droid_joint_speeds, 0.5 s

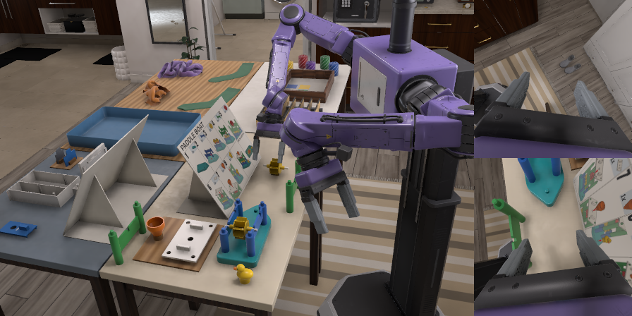R joints 123 50 29 127 71 21 8, 432 -135 135, 26 48 -84, 88 -47 0, 80. L joints 149 72 33 108 21 149 77, 408 498 334, -23 52 -82, 91 42 1, 80. Torso joints 838. Base. Camera 702 1267 963, -10 -86 -50, -99 16 -7

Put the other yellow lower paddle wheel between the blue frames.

[0.96, 0.57, -1.25, 0.14, 0.41, 0.08, -1.12, 0.15, -0.02, 0.00, 0.01, -0.01, 0.01, -0.01, 0.01, 0.15, 0.001, 0.000, 0.000, 0.000]
